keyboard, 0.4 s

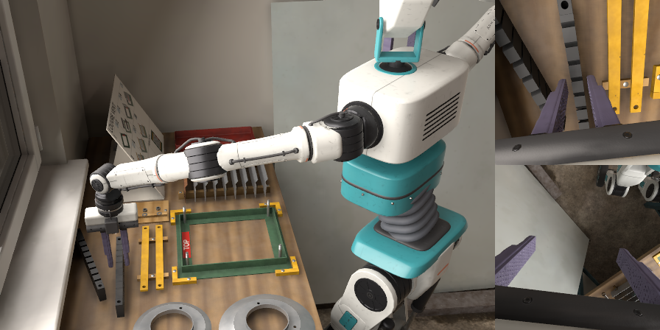R 458 724 1813, 0 100 0, -68 0 -74, 128. L -351 1081 1293, 1 100 0, 99 -1 17, 31. Base. Camera 1135, 0 52 85, 100 1 0

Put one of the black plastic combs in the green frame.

L> d3 f14 s16
